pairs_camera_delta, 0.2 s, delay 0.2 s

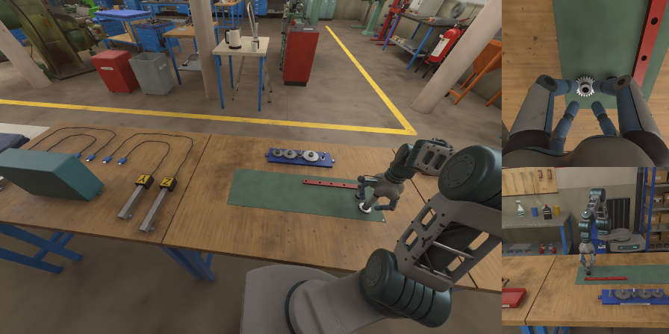R 496 145 731, 0 67 74, 80 -45 41, 40, tips 0 -30 158, 30 0 157, 0 30 157, -29 0 157. Base. Camera 697, 0 -68 -74

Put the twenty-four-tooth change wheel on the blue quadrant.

position x=+0 y=+14 z=+15 grip=-19 thumb thumb_x=+0 thumb_y=+9 thumb_z=-3 index index_x=-14 index_y=+0 index_z=-5 middle middle_x=+0 middle_y=-14 middle_z=-5 ring ring_x=+14 ring_y=+0 ring_z=-5 | base forward=+0 left=+0 turn_left=+0.0
